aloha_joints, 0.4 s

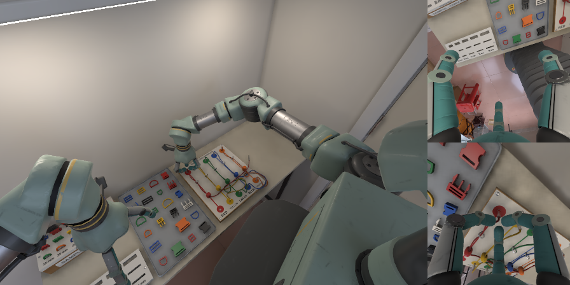R joints 86 26 -111 74 -110 79 -58, 581 -184 811, 1 0 -100, -13 -99 0, 12, tips 0 -14 133, 12 7 132, -12 7 132. L joints 110 42 -93 120 -108 112 -48, 405 172 1070, 0 0 -100, 0 -100 0, 142, tips 0 82 147, 71 -41 147, -71 -41 147. Torso joints 365. Base. Camera 159 149 1537, 43 -54 -73, -78 -62 -1
[1.928, 0.728, -1.617, 2.095, -1.887, 1.958, -0.844, 1.00, 0.000, 0.082, 0.147, 0.071, -0.041, 0.147, -0.071, -0.041, 0.147, 1.501, 0.461, -1.931, 1.287, -1.919, 1.381, -1.006, 0.08, 0.000, -0.014, 0.133, 0.012, 0.007, 0.132, -0.012, 0.007, 0.132, 0.365, 0.000, 0.000, 0.000]

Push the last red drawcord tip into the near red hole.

[1.928, 0.728, -1.617, 2.096, -1.887, 1.958, -0.843, 1.00, 0.000, 0.082, 0.147, 0.071, -0.041, 0.147, -0.071, -0.041, 0.147, 1.564, 0.553, -1.934, 1.426, -1.934, 1.420, -0.902, 0.12, 0.000, -0.017, 0.133, 0.013, 0.008, 0.132, -0.014, 0.008, 0.133, 0.365, 0.000, 0.000, 0.000]
